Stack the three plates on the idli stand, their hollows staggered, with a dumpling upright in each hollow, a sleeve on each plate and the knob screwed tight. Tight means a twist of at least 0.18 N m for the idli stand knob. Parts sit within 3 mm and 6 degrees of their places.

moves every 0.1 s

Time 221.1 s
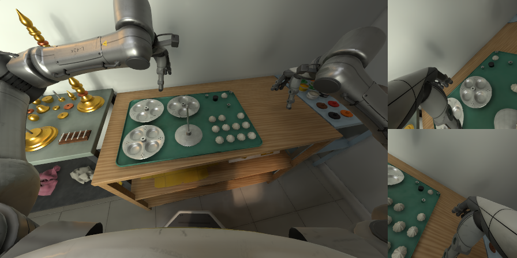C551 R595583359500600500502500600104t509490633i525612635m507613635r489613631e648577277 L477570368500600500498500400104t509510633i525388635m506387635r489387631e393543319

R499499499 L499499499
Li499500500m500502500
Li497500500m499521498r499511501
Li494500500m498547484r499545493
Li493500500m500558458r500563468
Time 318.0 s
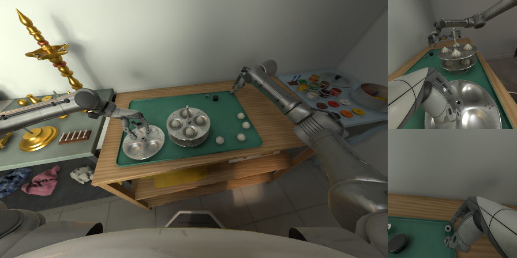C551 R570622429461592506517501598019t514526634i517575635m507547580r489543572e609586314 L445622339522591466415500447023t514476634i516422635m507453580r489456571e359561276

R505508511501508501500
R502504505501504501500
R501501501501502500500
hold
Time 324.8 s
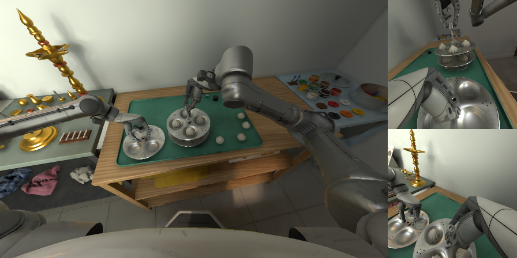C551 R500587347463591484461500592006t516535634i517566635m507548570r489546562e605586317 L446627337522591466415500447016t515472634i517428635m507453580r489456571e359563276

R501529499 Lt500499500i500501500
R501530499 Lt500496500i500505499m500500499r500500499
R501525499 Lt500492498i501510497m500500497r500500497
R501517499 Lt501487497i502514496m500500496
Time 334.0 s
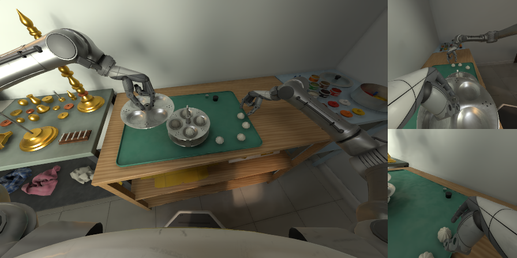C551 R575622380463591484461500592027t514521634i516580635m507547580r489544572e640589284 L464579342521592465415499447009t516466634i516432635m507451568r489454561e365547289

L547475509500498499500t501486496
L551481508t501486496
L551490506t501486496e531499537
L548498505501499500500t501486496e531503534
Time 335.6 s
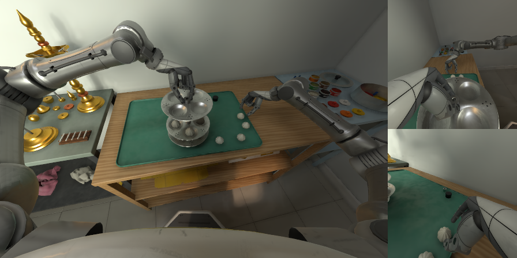C551 R575622380462591484461500592027t514521634i516580635m507547580r489544572e639589284 L499577347522591466417500444009t516466634i516432635m507451568r489454561e387550315

L498499499t501486496
Lt501486496
Lt501486496
Lt501486496
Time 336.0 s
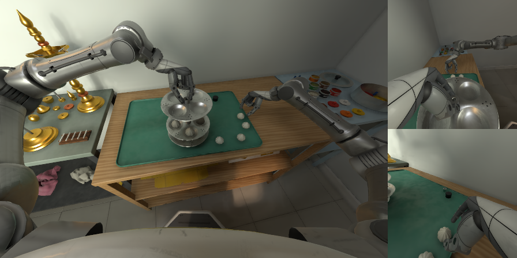C551 R575622380462591484461500592027t514521634i516580635m507547580r489544572e639589284 L498577347522591466417500444009t516466634i516432635m507451568r489454561e387550314

R499500499 L500499499t501486496
R498503498 L500502499t501486496
R496506497 L500506499t501486496
R494510497 L499509499t501486496
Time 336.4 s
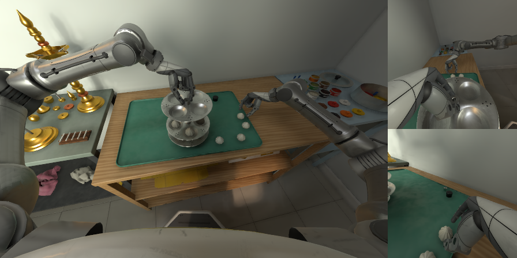C551 R574624379462591484461500592027t514521634i516580635m507547580r489544572e639590284 L499579347522591466417500444009t516466634i516432635m507451568r489454561e387551314

R493513497 L499511499500499500500t501486496
R495511497 L499514499t501486496
R496506497t500502500i500499500 L500518499t501486496
R498503498t501505500i500495500 L500522499t501486496
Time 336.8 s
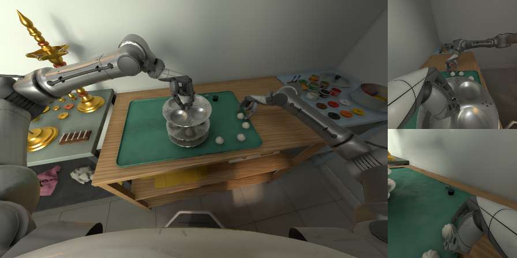C551 R572628379462591484461500592026t514522634i516580635m507547580r489544572e638592283 L499586347522591466417499444009t516466634i516432635m507451568r489454561e387555314

Rt501508500i500492500 L499524498t501486496
R499500499t501504500i500496500 L499519498501499499500t501486496
Rt501503500i500496500 L499512499t501490497i502510497
L499506499500500500500t500497499i500503499
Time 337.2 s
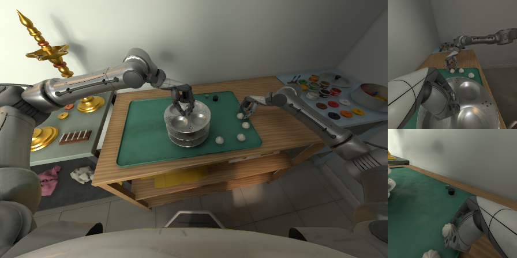C551 R572629379462591484461500592019t515526634i516575636m507547580r489544572e638593283 L499593347523591467418500443009t516466634i517432635m507451568r489454561e386560313

Rt500506499i501493499m500500497r500500497 L500502499t500501500i500499500
Rt500506499 L500500499
Rt501508498i501492498m500500496r500500497 Lt500501500i500499500
Rt500508498m500500497r500500497
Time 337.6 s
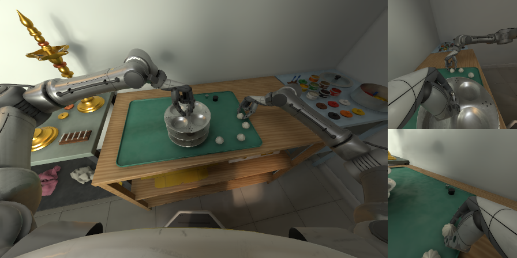C551 R572629379462591484461500592017t515528634i517573635m507547576r489544568e638593283 L499594347523591466418500443012t515468634i516430635m507451568r489454561e386560313

Rt500507499m500500497r500500497 Lt500503500i500497500
Rt500507499m500500497r500500497 Lt499507500i500494500m500501503r500501503
Rt500507499i500494499m500500497r500500497 Lt499508500i500495500m500501506r500501506
Lt499507500m499500506r500501506
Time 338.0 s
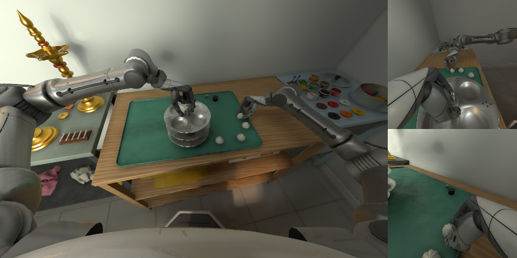C551 R572629379462591484461500592016t515528634i517573635m507547573r489544564e638593283 L499594347523591466418500443020t514474634i516425635m507452572r489455565e386560313

R499499499t500506499m500500497r500501498 Lt499505500m499500507r500501506
Rt500507499i501493499 Lm500500502r500501505
Lm500500502
Rt500507499m500501499r500501499 Lt500501500m500500502r500501502
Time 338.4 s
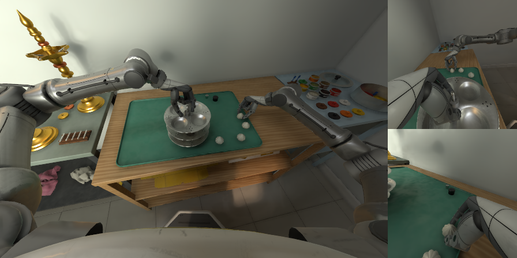C551 R572629379462591484461500592015t515529634i517572635m507547570r489545563e638593283 L499594347523591466418500443023t514477634i516424635m507452576r489456571e386560313

Lt500499500
R498496499 L499497500m500500502
R494490498 L497492502m500500502
R487480497 L490486507t500504500i500495500
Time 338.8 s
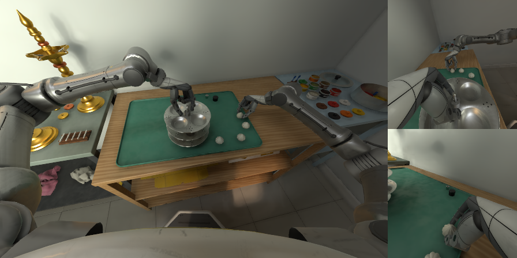C551 R571627378462591484461500592015t515529634i517572635m507548569r489546562e638592283 L498592348523591466418500443022t514476634i516424635m507452579r489457571e386560313

R478469494 L481480513
R469462491t500506498 L470482518t500503500m500501501
R462460488 L459490520
R458460486t500506498 L452502520
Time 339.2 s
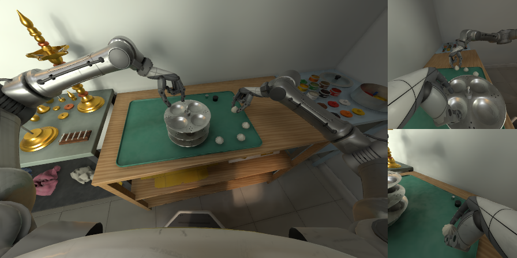C551 R558612375463591485462500592015t515529634i517572635m507548569r489546562e637589288 L484587356523591466418500443028t514480634i516419635m507453580r489457571e381556310

R456461485t500506499 L451512519
R455463485t500506499 L453522516
R454465485t500506499 L455527514e487507485
R453467484t500506499 L458529512
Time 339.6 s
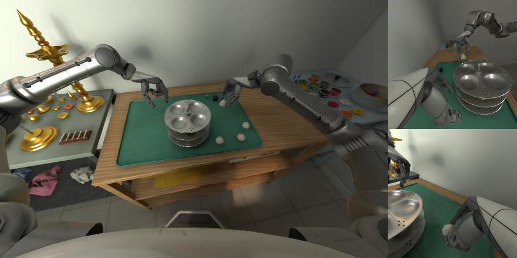C551 R540597369463592485462500592015t515529634i517572635m507548569r489546562e631585297 L466596363523591466418500443028t514480634i516419635m507453580r489457571e375558302

R452470483t500506499 L460529511
R451475483t500506498 L465527510
R449482483t500506498 L471523508
R453490484500499501500t500506498 L480517506
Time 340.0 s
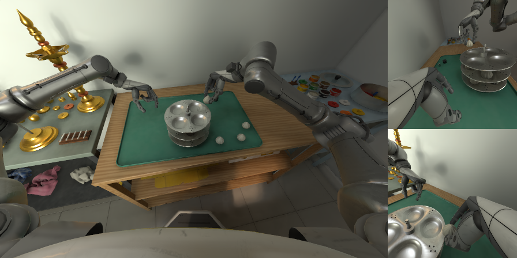C551 R519588362463591484461500592015t515529634i517572635m507548569r489546562e621583308 L452607367523591466418500443028t514480634i516419635m507453580r489457571e372562297

R460499486t500506499 L487510504
R471505489t500506499 L494505501
R482506493t500506499
R491504496t500506499 L501499499
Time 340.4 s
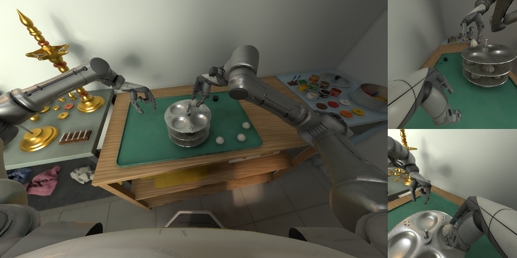C551 R508590359462591484461500592015t515529634i517572635m507548569r489546562e611585314 L449609368523591466418500443028t514480634i516419635m507453580r489457571e372563297

Rt500506499i501493498
R500500498t500506499
Rt499506499
Rt499507499i500494499
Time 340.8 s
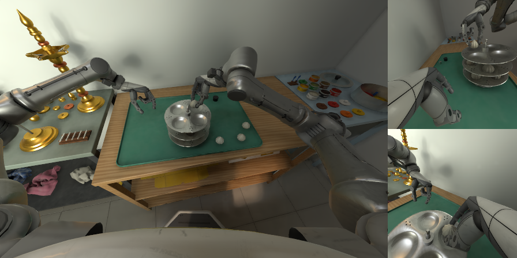C551 R507590358462591484461500592015t515529634i517571635m507548569r489546562e611586314 L449609368523591466418500443028t514480634i516419635m507453580r489457571e372563297

Rt499507499
Rt500507499
R503499499t499506498 L502499499
Rt499506498
